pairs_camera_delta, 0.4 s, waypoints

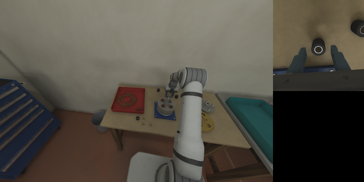R 329 50 922, 0 74 67, 99 10 -11, 48. Base. Head 10 42. Camera 703, 0 -74 -67

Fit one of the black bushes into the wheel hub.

position x=+0 y=+10 z=+9 rotation rx=+0.1 ry=-0.1 rz=+0.0 | base forward=+0 left=+0 turn_left=+0.0 | head pan=-0.1 tilt=-0.1
